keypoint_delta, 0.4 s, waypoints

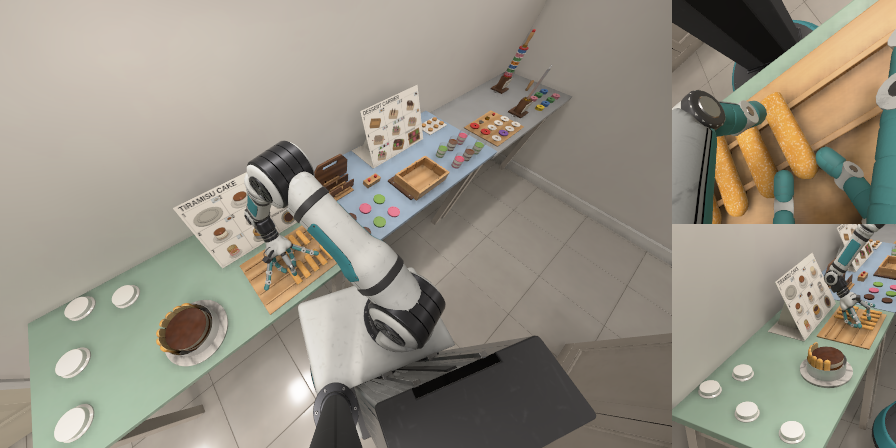R -174 837 326, 40 76 -51, -47 65 60, 56, tips 0 -36 147, 110 -35 132, 21 29 146, -21 29 147, -111 -36 131. Base. Camera 888, 0 84 54, 100 0 0

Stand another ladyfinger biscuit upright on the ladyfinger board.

R501508498497503503502496497t500504499i502499498m498498499r502497499l500500500 B500500500
